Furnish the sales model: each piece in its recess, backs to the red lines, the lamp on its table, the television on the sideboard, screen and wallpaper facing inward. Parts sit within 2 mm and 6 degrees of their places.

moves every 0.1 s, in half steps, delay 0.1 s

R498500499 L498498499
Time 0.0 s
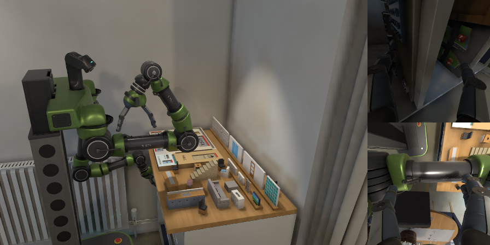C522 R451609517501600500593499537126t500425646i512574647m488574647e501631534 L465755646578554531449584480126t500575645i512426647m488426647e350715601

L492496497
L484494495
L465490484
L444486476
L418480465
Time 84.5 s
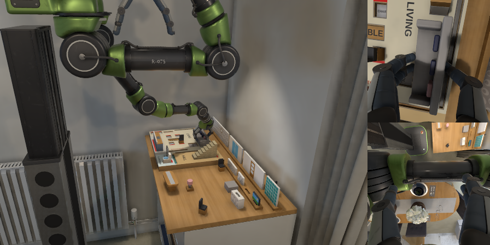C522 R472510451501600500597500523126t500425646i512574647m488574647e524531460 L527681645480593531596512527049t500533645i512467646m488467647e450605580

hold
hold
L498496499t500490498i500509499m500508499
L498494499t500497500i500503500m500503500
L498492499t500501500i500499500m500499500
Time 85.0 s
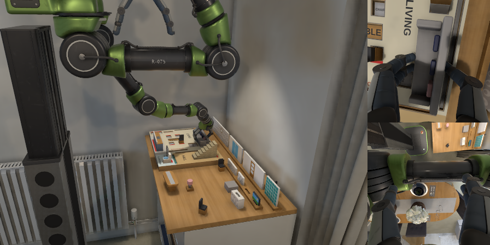C522 R472510451501600500597499523126t500425646i512574647m488574647e524531460 L527682645480593531596512527050t500533645i512466647m488466647e450605580

L497488501t500502500i500498500m500498500
L498484499t500503500i500497500m500497500
L497478498t500504500i500496500m500496500
L500460488495504497500t500510500i500490500m500490500
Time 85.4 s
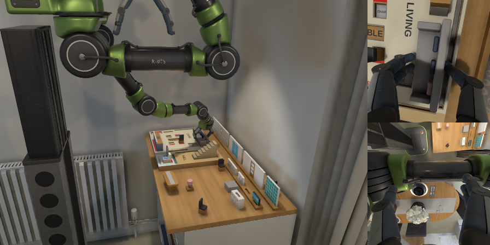C522 R472510451501600500597500523126t500425646i512574647m488574647e524531460 L527680645480593531596511527056t500537645i512464647m488463647e449605579

L507436478490508493500t500509500
L516416458480518490500t500507500m500494500
L524410434475528486500
L534418405469538485500
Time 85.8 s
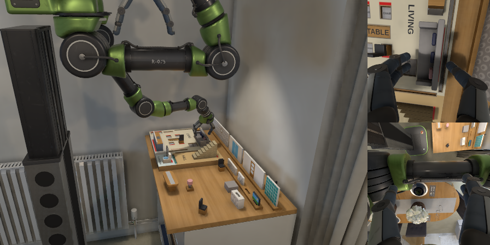C522 R472510451501600500597500523126t500425646i512574647m488574647e524531460 L530668639488596524598508518073t500545645i512455647m488455647e445607577

L539436382468546486500
L545460369469552492500
L544480364474556495500
L544492359478556497500
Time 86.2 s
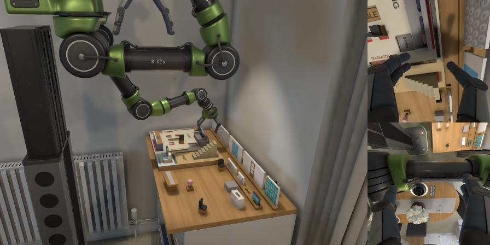C522 R472510451501600500597499523126t500425646i512574647m488574647e524531460 L537659618498600509599503488073t500546645i512455647m488455647e445609574

L543498358482556498500
L541500357487554501500
L538500358492556502500
L534498357496556499500
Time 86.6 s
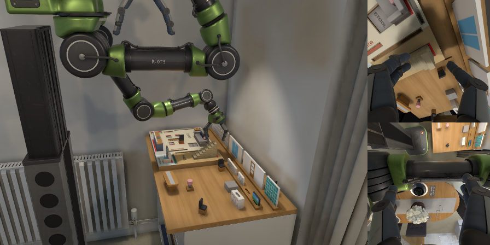C522 R472510451501600500597500523126t500425646i512574647m488574647e524531460 L545659594500600502590501457073t500546645i512455647m488455647e448608570

L531500358498556499500
L528506356502554497500
L528516356505554496500
L523534355506554494500
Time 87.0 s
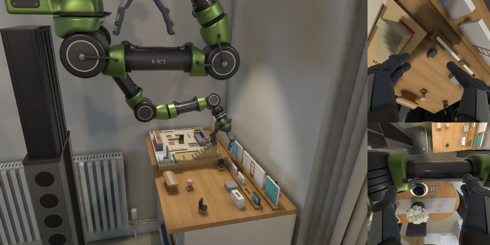C522 R472510451501600500597499523126t500425646i512574647m488574647e524531460 L550660569502600503571501430073t500546645i512455647m488455647e452607563

L521550354507556493500
L519564354507554490500
L515572360506554487500
L511572373503548488500
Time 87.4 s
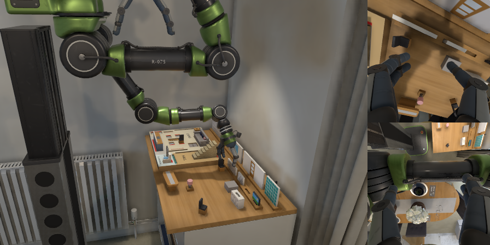C522 R472510451501600500597499523126t500425646i512574647m488574647e524531460 L555670545508600506545502411074t500546645i512455647m488455647e456605555

L506564392502540487500
L503546423500530488500
L498530448499520490500
L498514475500510493500
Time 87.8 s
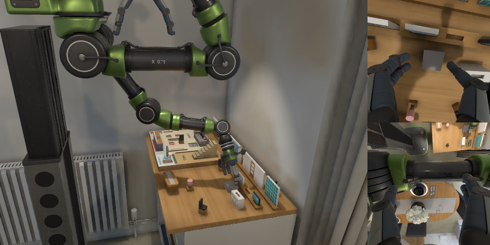C522 R472510450501600500597499523126t500425646i512574647m488574647e524531460 L556680529515599505526501403074t500546645i512455647m488455647e459603550

hold
hold
hold
hold
hold
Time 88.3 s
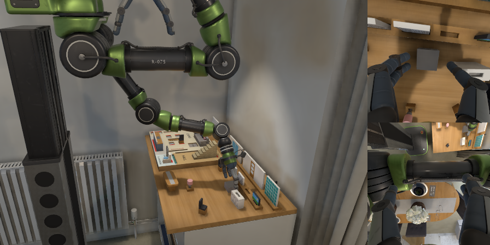C522 R472510451501600500597500523126t500425646i512574647m488574647e524531460 L556681528517598504525500403074t500546645i512455647m488455647e458604549

hold
L498498503
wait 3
L497504501t500496500i500504500m500504500
L497514501t500495500i500505500
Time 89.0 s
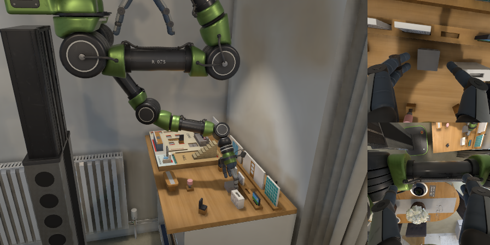C522 R472510451501600500597499523126t500425646i512574647m488574647e524531460 L556681528517598504525500403073t500546645i512455647m488455647e458604549

L497522501t500495500m500504500
L497526501t500495500i500505500m500505500
L498522499t500495500i500505500m500505500
L498520499t500495500i500505500m500505500
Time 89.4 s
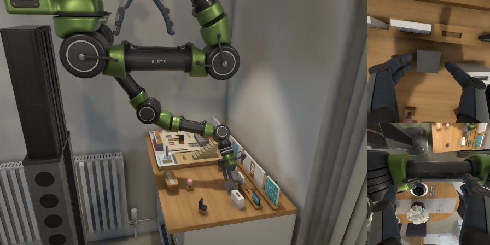C522 R472510451501600500597499523126t500425646i512574647m488574647e524531460 L556685528517598504525500403062t500540645i512461647m488460647e460602549

L497512501t500495500i500505500m500505500
L496508499t500495500i500505500m500505500
L497502501t500495500i500505500m500506500
Lt500495500i500505500m500506500
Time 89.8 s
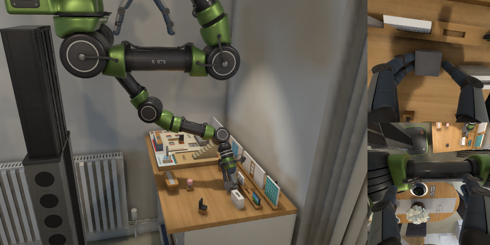C522 R472510451501600500597500523126t500425646i512574647m488574647e524531460 L556687528517598504525500403051t500534646i512466647m488466647e461602549

Lt500495500i500505500m500506500
Lt500498499i500502499m500502499
Lt500493498i500505499m500506498
L497496501t500487497i500509498m500509498
L497486501t500486497i500510498m500511498
